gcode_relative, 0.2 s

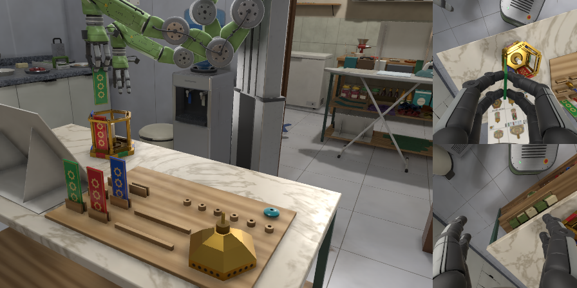R 452 -286 1000, 0 0 -100, 0 100 0, 126, tips 18 -74 147, 18 74 147, -18 74 147, -18 -74 147. L 573 -18 1131, 0 0 -100, -31 95 1, 0, tips 18 9 146, 18 -7 146, -18 -7 146, -18 8 146. Base. Camera 716 1288 1315, -41 -84 -35, -90 43 3

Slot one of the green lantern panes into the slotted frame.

T1 G91 G1 X-0.1 Y0.4 Z0.2
T2 G91 G1 X0.5 Y-1.0 Z-7.6 A0.0 B-0.2 C0.4 S0.0
